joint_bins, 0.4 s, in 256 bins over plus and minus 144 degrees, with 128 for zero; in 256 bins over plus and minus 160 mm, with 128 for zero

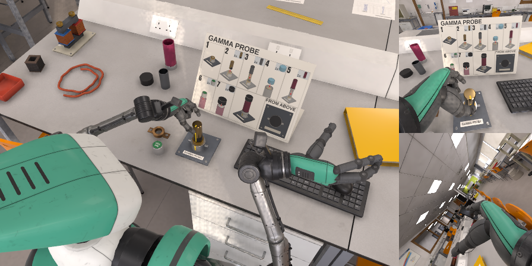R joints 31 43 1 139 135 102 -59, 391 -454 438, 83 -54 17, -56 -82 10, 96, tips 15 -12 123, 21 106 124, 4 106 125, -13 107 122, -28 104 102. L joints 58 31 -51 110 37 -74 81, 549 -1 139, 12 -54 -83, -98 -17 -3, 41, tips 15 -9 124, 15 -85 125, 6 -44 74, -10 -41 64, -22 -40 58. Torso joints 289. Base. Camera -127 -353 1019, 56 28 -78, 41 -91 -4

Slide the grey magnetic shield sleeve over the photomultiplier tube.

128 128 128 128 128 128 128 255 128 128 128 128 128 128 128 128 128 128 128 128 128 128 128 132 130 133 123 131 125 127 114 128 128 128 128 128 128 128 128 128 128 128 129 128 128 128 128 128 128 128
